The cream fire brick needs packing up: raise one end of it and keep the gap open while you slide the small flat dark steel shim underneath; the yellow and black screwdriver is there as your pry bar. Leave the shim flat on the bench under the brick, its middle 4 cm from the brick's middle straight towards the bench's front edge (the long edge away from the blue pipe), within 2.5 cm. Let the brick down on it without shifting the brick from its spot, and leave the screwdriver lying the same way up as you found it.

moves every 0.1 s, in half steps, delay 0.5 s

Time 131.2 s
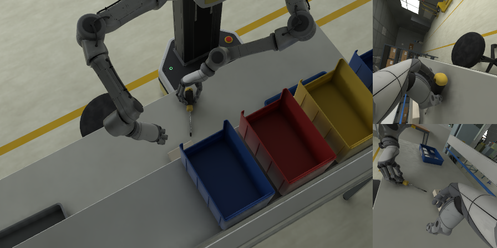C566 R458939431495598520599507487052t513517634i525585635m506586635r488586631e409866501 L495964481493582442599511505028t515474634i525430635m507428635r489434631e605901531

Li500499500m500497500
R501498504 Li500502500
R510500516 L501492504t500499500i500502500
R521504532500496500500 L501486506t500499500
R538506553500492500500 L500476510
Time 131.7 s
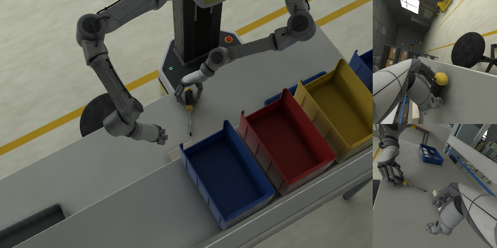C566 R458939431495598520599507487052t513517634i525585635m506586635r488586631e409866501 L495964481493582443599511504048t513481633i525416635m507418635r489423631e605902531

R550510567500492500500 L502470514
R557512574500490500500 L507460519
R557512576500490498500 L514454525
R558512578500490498500 L528450529500498500500
R558514578500490498500 L539448537
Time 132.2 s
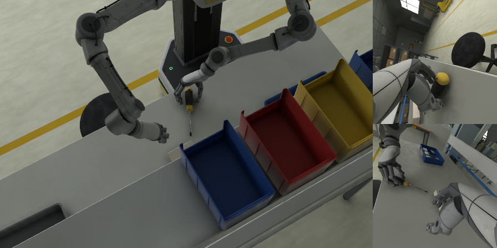C566 R460939434495598520599507488052t513517634i525585635m506586635r488586631e408865502 L495963481493582442599511505051t513483634i525415635m507415635r489415631e605901531

R558512578500490500500 L558450540500494500500
R559512576500490500500 L573460540500490498500
R557514576500490498500 L583466540500488498500
R555516574500490498500 L587468540500488500500
R546520564500492498500 L588468543502486500500e576474541
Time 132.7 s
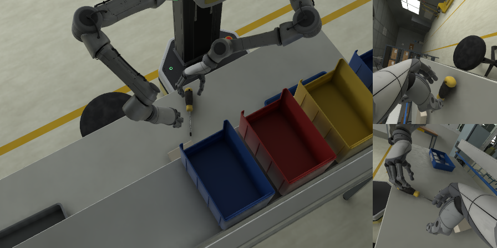C566 R474943452493598519600507496052t513517634i525585635m506586635r488586631e405861507 L498953486493581442599511505051t513483634i525415635m507415635r489415631e610893531

R538526551 L588470543502486500500e574470544
R526526537 L587470540500486498500
R518522525 L585472538500488498500
R512512514 L572474534500490498500
L554480527500492498500
